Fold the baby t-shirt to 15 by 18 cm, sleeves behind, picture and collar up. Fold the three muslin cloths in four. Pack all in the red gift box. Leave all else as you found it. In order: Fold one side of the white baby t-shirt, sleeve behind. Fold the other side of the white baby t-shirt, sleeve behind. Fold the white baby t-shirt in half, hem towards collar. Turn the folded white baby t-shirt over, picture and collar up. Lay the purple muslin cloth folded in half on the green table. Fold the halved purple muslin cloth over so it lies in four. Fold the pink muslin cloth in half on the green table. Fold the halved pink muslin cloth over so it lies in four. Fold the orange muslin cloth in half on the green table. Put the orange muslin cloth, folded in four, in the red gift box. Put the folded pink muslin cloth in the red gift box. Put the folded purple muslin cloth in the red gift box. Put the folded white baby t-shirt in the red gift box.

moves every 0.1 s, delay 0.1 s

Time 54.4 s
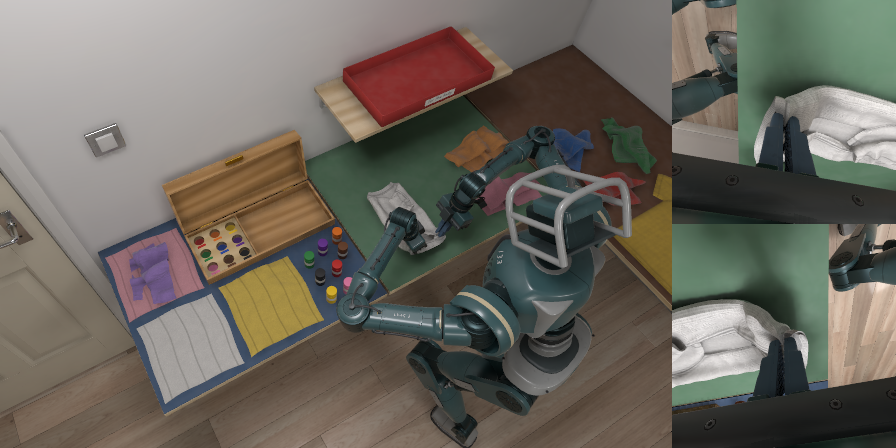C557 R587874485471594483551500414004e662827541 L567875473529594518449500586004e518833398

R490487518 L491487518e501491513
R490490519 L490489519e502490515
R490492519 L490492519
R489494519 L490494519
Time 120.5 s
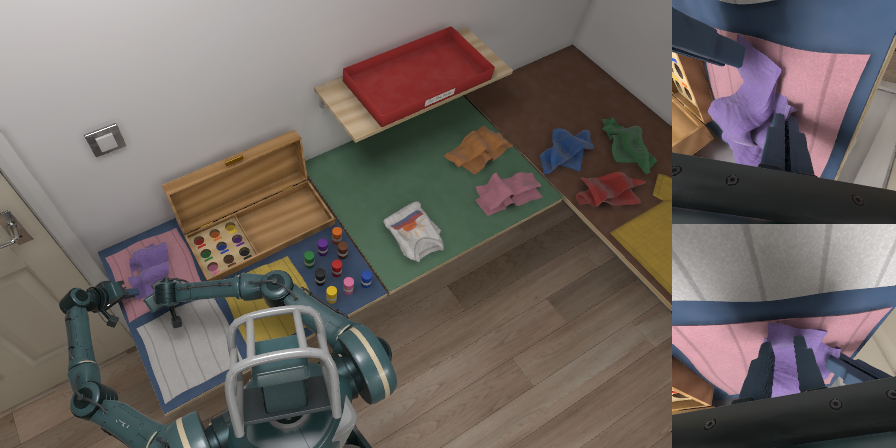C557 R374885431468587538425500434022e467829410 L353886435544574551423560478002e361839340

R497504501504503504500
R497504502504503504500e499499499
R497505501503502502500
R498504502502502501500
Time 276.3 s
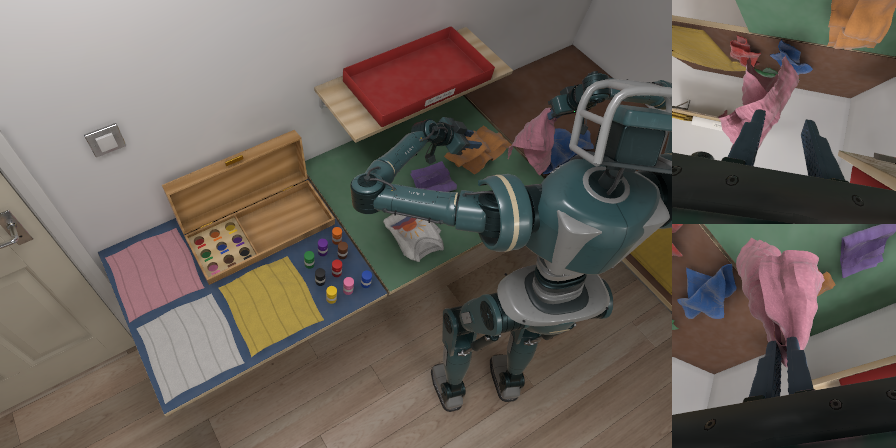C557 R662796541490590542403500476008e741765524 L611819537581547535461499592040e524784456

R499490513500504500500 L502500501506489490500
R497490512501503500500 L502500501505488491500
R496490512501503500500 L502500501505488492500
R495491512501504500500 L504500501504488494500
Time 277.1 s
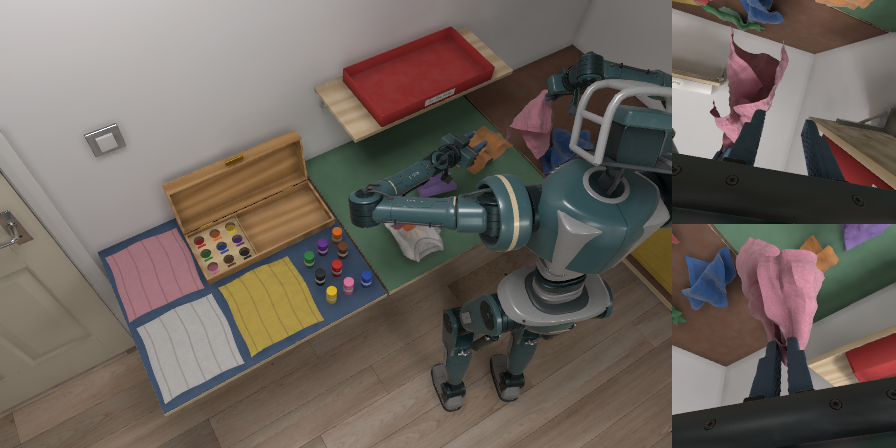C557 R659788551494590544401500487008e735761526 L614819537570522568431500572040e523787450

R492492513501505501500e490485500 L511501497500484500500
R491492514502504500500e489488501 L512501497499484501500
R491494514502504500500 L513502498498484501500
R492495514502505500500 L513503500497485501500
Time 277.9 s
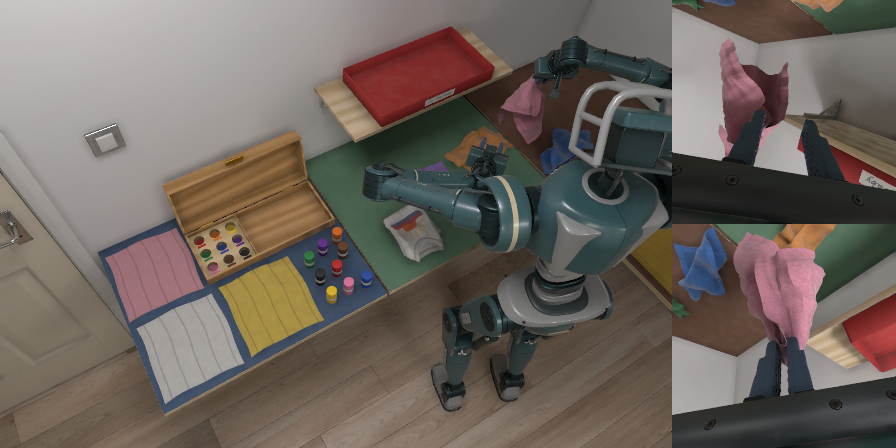C557 R653782562501587549400500500008e725754527 L625821536534525591406500535040e534792473

R499499502 L503501500499497500500e506502508
hold
hold
hold
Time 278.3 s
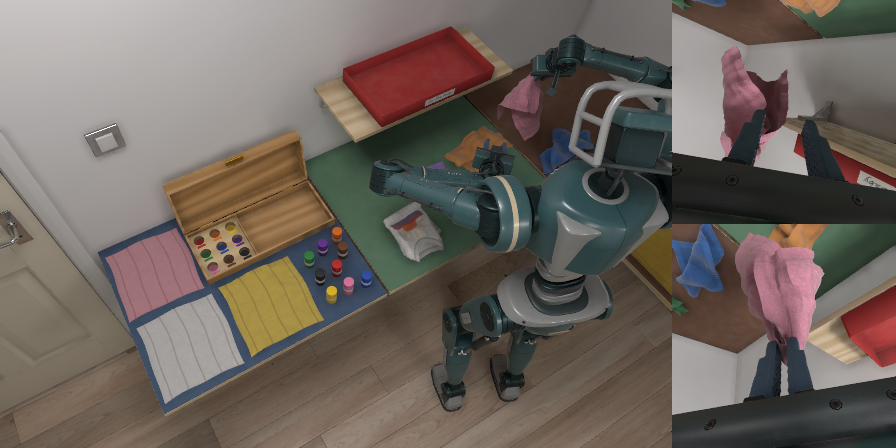C557 R652782564501586550400500501008e724753528 L626822536528528592404500529040e538794477

R500500500
hold
hold
hold
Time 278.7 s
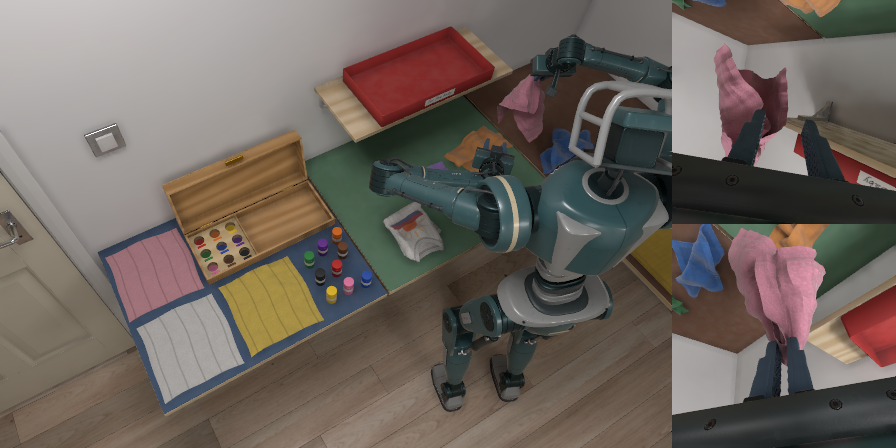C557 R652782564501586550400500501008e724753528 L626822536528527592404500529040e538794477

hold
hold
hold
hold
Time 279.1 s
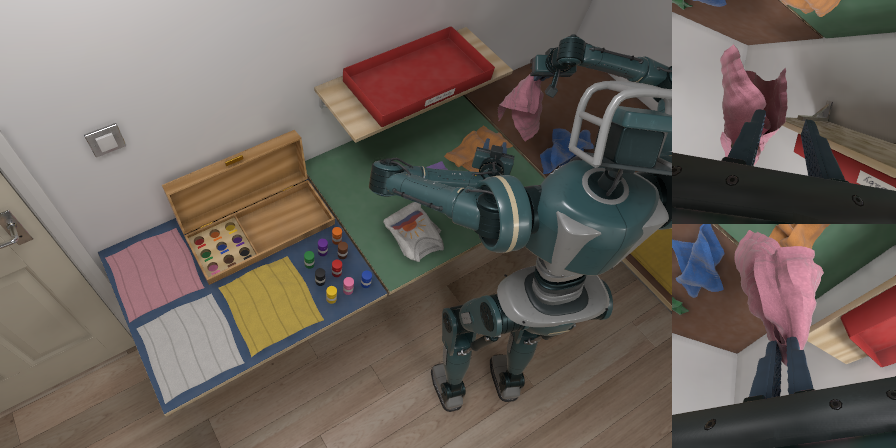C557 R652782564501586550400500501008e724753528 L626822536528527592404500529040e538794477

hold
hold
hold
hold
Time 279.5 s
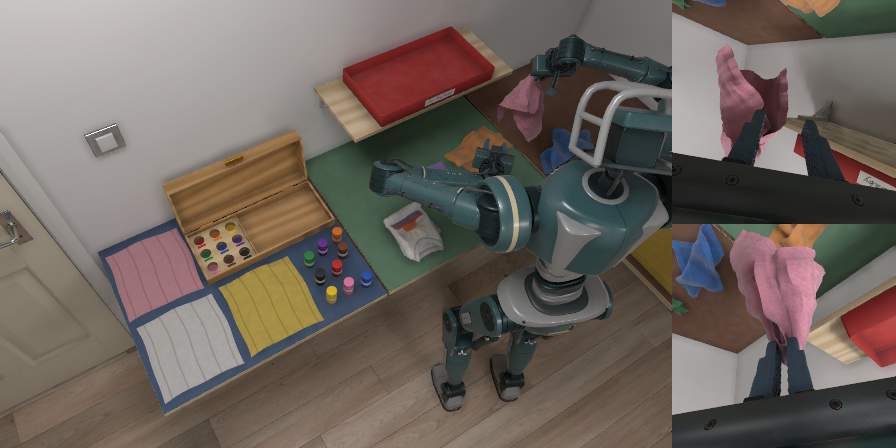C557 R652782564501586550400500501008e724753528 L626822536528527592404500529040e538794477

R500500500500498500500 L500501501
R500499500500495500500 L500503502501500500500
R501499500500493500500 L501504503502499500500
R501499499500491500500 L502505503503499499500
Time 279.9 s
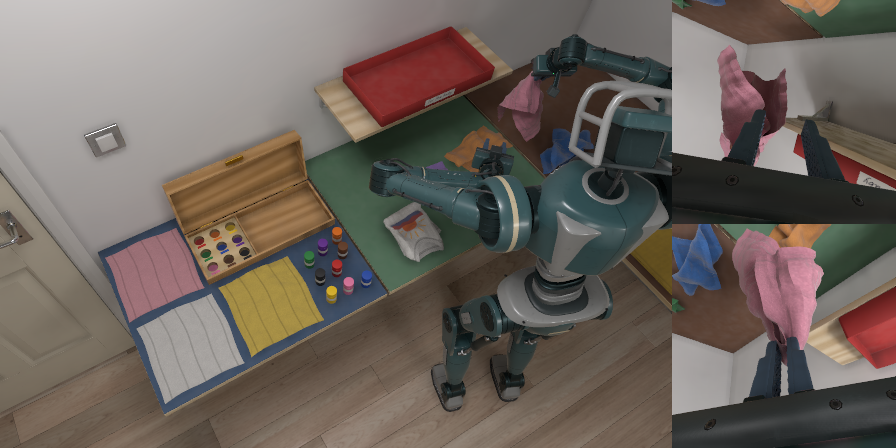C557 R652781564499586550400500497008e725754527 L626822536528527592404500529040e538794477

R501499499500490500500 L502505503503499499500
R501499500500490500500 L501505503502499500500
R500499500500490500500 L501506503502499500500
R501499500500490500500 L501506504503499499500
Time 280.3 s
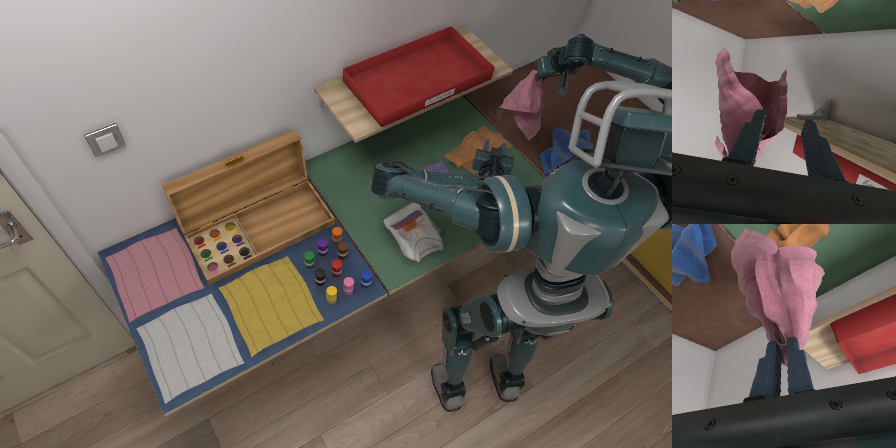C557 R652781564491586550402500482008e729755527 L627825538527523594404499528040e539797478

R501499499500490500500 L501505504503498499500
R501498499500491500500 L501505503502498499500
R501498500500491500500 L502505503502499499500
R500499500500490500500 L501505504503499500500
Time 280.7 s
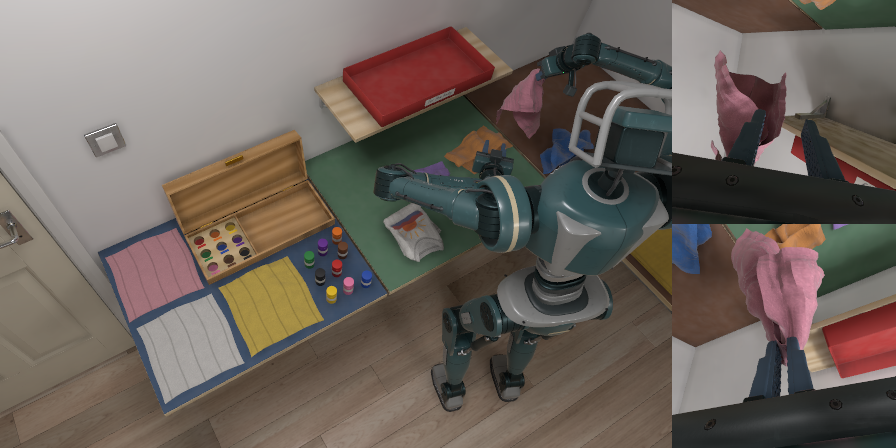C557 R653780564484586548405500469008e732756526 L628827539525519595403500525040e541800478

R501499500500490500500 L501505503503499500500
R501499500500490500500 L501505503502499499500
R501499499500490500500 L502505503502499499500
R501499499500490500500 L502505504503499499500
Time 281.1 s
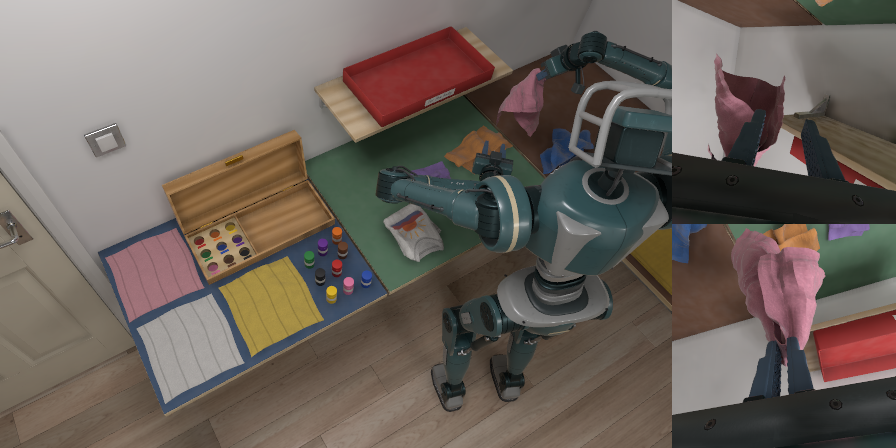C557 R653780564477587545411500455009e735758525 L628829541524515596403500524040e543803478

R501499500500491499500 L501506504503499500500
R501499500500491499500 L501506503502499500500
R500498500500490500500e506500498 L501505503502499499500e505503504
R501498500500490500500 L501504503502499499500
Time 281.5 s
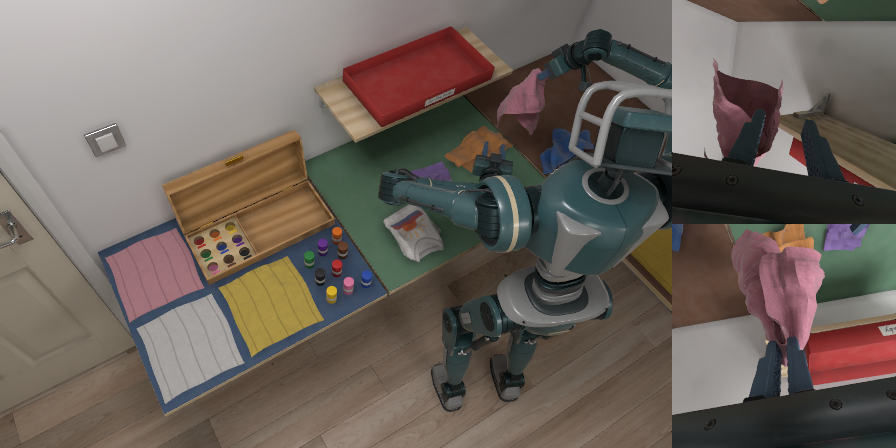C557 R653780563472587541418500442009e738759525 L629832542522512597403500522040e545806478

R501499500500493500500 L501504503502499500500
R500500500500495500500 L501503502
L500502501501499500500
hold
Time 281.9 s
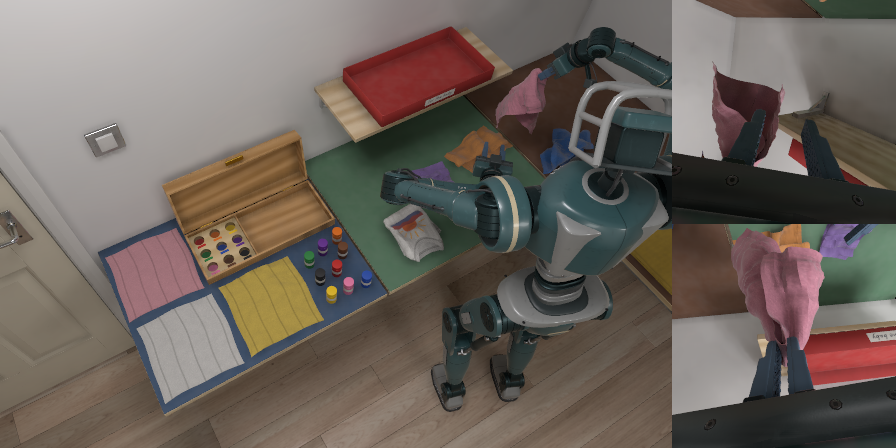C557 R653779563467587538425500434009e740759524 L629833543521509597402499521040e546807479

hold
hold
L502501504502499499494
L505502508504497499500
L507503512507496499500
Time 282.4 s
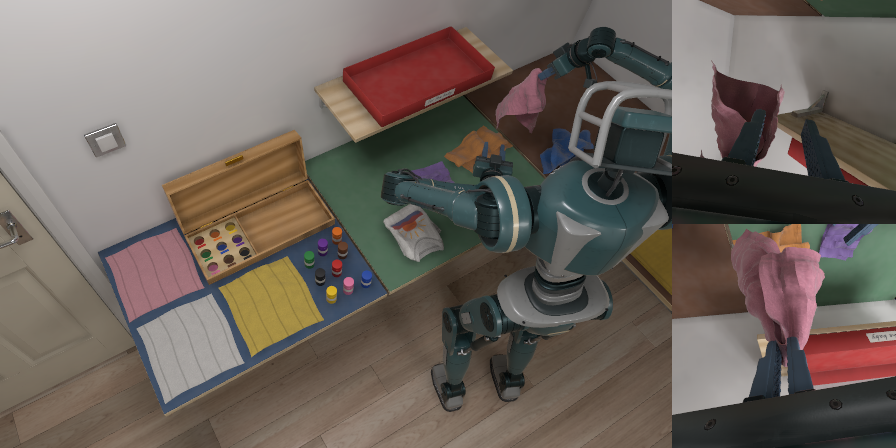C557 R653779563467587538425500434009e740759524 L629833544520508598402500520036e547808479

L507503515508495499500
L507503516508495499500
L507503517507496499500
L506502517506497499500e517505509
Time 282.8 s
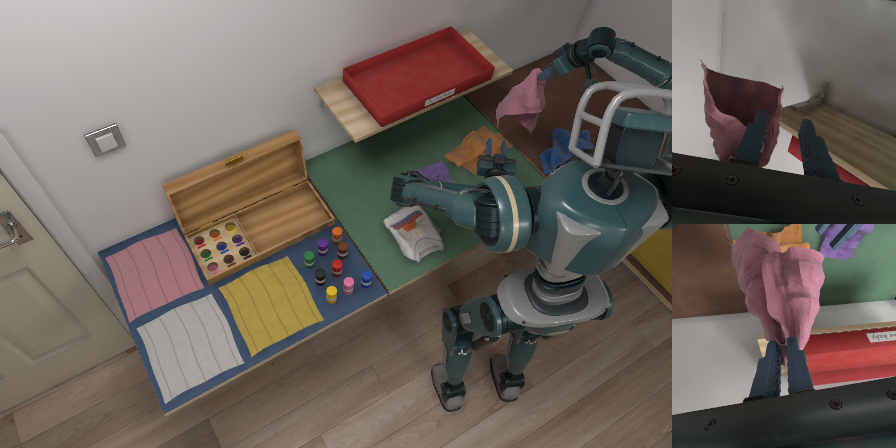C557 R653779563468587538425500434009e740759524 L632835550513497599401500513034e555813482

L505502517504497499500
L504501517502498500500
L504501517501499500500
L503499517
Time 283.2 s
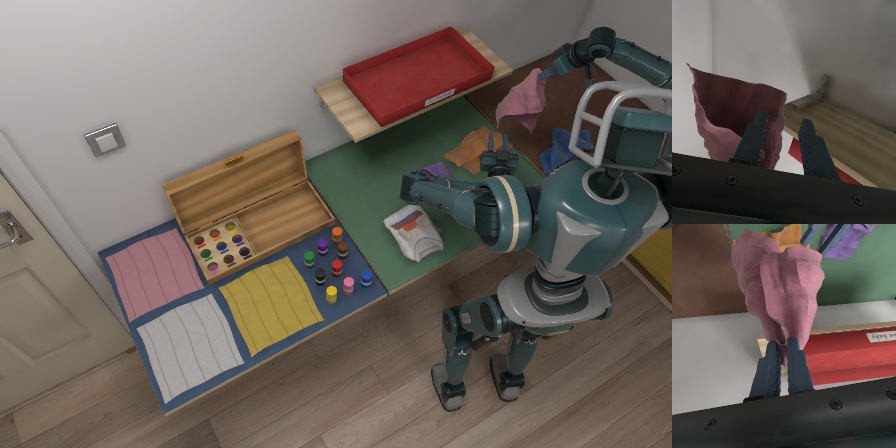C557 R653779563467587538425500434009e740759524 L635835557509490599400500509034e562815485

L502499517
L501498518e505494508
L501497518
L501498514
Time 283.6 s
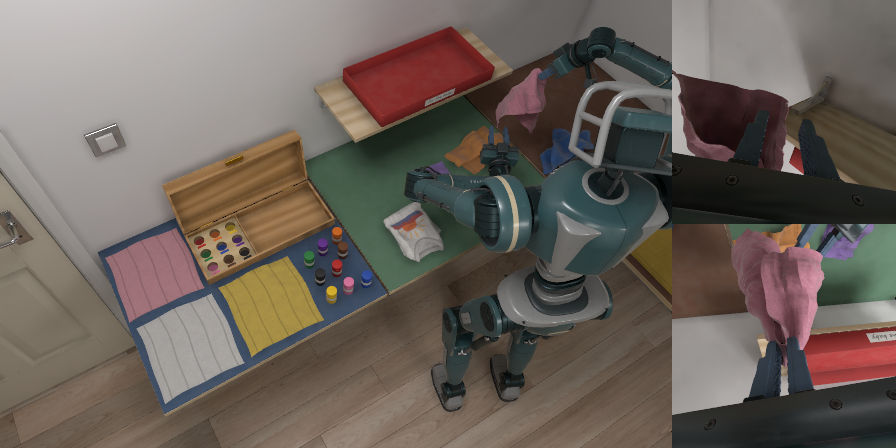C557 R653779563468587538425500434009e740759524 L636835565509489599400500509034e565814488

L500499509
L499499505
hold
hold
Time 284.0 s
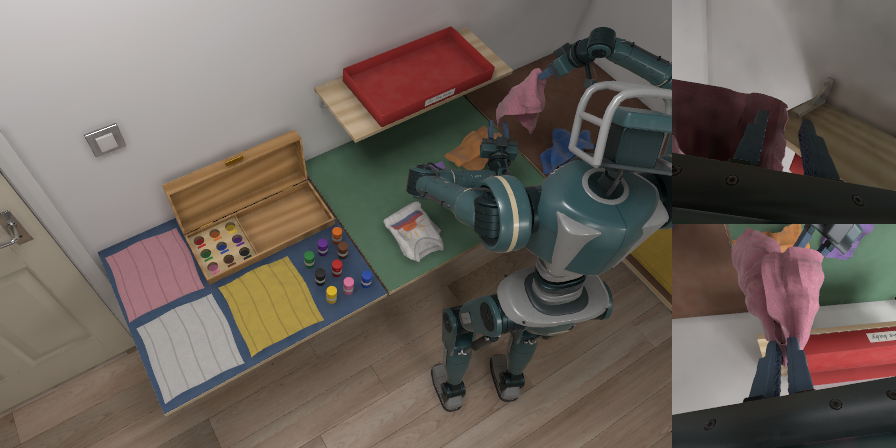C557 R653779563467587538425500434009e740759524 L636834569509490599400500509034e566813490

hold
L500500500500500500466
hold
hold
hold
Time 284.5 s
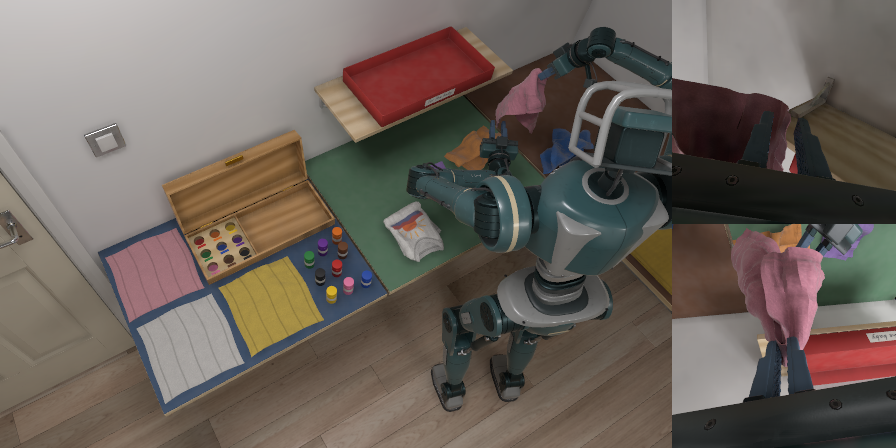C557 R653779563467587538425500434009e740759524 L636834569509490599400500509019e566813490

hold
hold
hold
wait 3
L499500497
